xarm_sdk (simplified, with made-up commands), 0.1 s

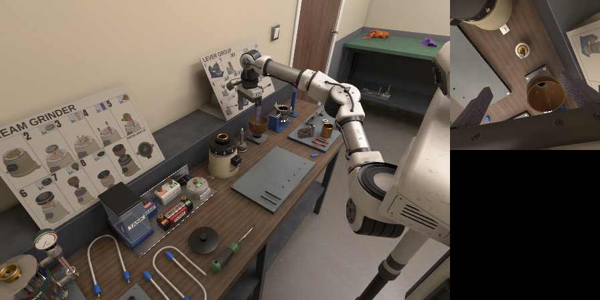R 803 -261 175, 0 1 -100, 94 -33 0, 110. Base. Camera 262 518 697, 52 -60 -61, -76 -65 -2
arm.set_servo_cartesian([803.0, -261.3, 174.9, -179.7, -0.5, 70.8])
arm.set_gripper_position(849)
base.move(0.0, 0.0, 0.0)

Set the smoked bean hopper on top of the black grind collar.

arm.set_servo_cartesian([805.4, -311.6, 155.6, -179.8, -0.1, 70.5])
